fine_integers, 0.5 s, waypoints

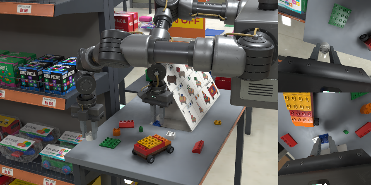R 428 -16 82, 1 0 -100, 97 -22 0, 25. L 630 174 85, 1 0 -100, -100 2 -1, 30. Base. Camera -15 1354 788, 33 -87 -38, -94 -34 -4
42839,-1617,8163,24552,19568,84,2456,62998,17385,8490,-21979,22373,-46,3049,0,0,0

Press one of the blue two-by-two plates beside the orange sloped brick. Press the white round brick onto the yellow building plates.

39750,6602,9564,26753,16469,-28,22,59963,18090,10027,-22042,22419,36,0,12,0,-3
